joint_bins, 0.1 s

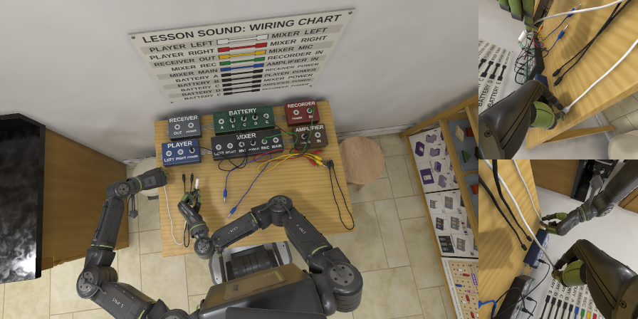R joints 45 -8 -92 98 -27 -97 8, 418 131 949, 78 -48 -40, 53 85 2, 0, tips 14 41 124, 16 53 126, 7 45 64, -10 42 58, -22 41 52. L joints 52 53 -66 75 110 -54 -97, 527 271 843, 33 -5 -94, 6 100 -3, 0, tips 15 -38 124, 16 -56 125, 6 -44 74, -10 -40 66, -22 -39 59. Torso joints 467. Base. Camera 283 -8 1965, 21 -5 -98, -26 -96 0

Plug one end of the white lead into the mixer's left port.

128 128 128 128 128 128 128 0 128 128 128 128 128 128 128 128 128 128 128 128 128 128 128 128 128 128 128 128 128 128 0 128 128 128 128 128 128 128 128 128 128 128 128 128 128 128 128 128 128 128
